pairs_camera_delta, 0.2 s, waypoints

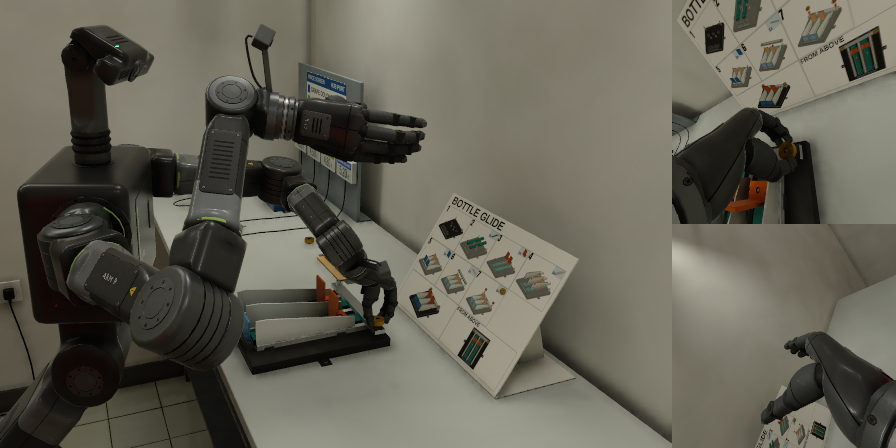R 74 -152 915, 75 -11 65, 64 35 -68, 96, tips 15 -12 123, 21 106 124, 4 106 125, -13 107 122, -28 104 102. L 88 201 1359, -2 94 35, -73 22 -65, 21, tips 15 -28 124, 24 -63 125, 5 -64 126, -10 -42 56, -22 -42 51. Base. Camera 721, 2 -94 -35

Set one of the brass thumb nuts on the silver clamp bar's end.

R: position x=+0 y=+0 z=+0 rotation rx=-0.1 ry=+0.0 rz=-0.1 | L: position x=+0 y=+0 z=-1 rotation rx=-0.1 ry=+8.9 rz=+3.4 grip=-15 thumb thumb_x=+2 thumb_y=-18 thumb_z=-5 index index_x=-1 index_y=+9 index_z=-3 middle middle_x=+0 middle_y=+9 middle_z=-3 ring ring_x=-1 ring_y=+1 ring_z=+1 little little_x=+1 little_y=+1 little_z=+1
